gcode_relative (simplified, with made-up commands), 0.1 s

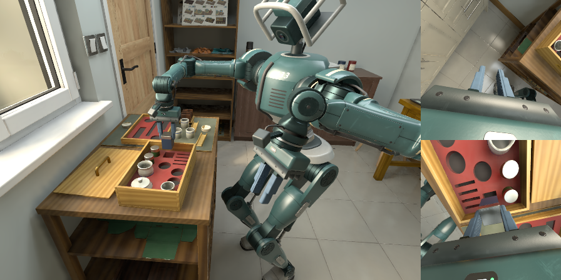R 485 -136 135, 0 -1 -100, 88 -48 0, 39. L 387 378 232, 34 0 -94, -1 -100 -1, 26. Base. Camera 638 694 578, -33 -81 -49, -93 37 1

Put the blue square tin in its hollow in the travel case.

T1 G91 G1 X0.5 Y-0.2 Z-7.8 A0.0 B0.0 C0.0 S30.4
